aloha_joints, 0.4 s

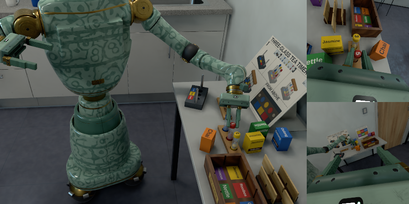R joints 9 74 23 135 -71 50 -36, 416 -216 406, 47 86 -22, 87 -49 -5, 110. L joints 38 43 -9 72 -126 72 -64, 636 416 93, 64 -40 -65, -53 -85 0, 22. Torso joints 278. Base. Camera 1286 -210 808, -74 32 -59, 39 92 1
[0.666, 0.742, -0.149, 1.258, -2.198, 1.252, -1.111, 0.20, 0.156, 1.295, 0.398, 2.350, -1.248, 0.876, -0.632, 1.00, 0.278, 0.000, 0.000, 0.000]

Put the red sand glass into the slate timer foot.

[0.657, 0.789, -0.151, 1.353, -2.193, 1.299, -1.063, 0.01, 0.154, 1.294, 0.400, 2.350, -1.249, 0.877, -0.631, 1.00, 0.278, 0.000, 0.000, 0.000]
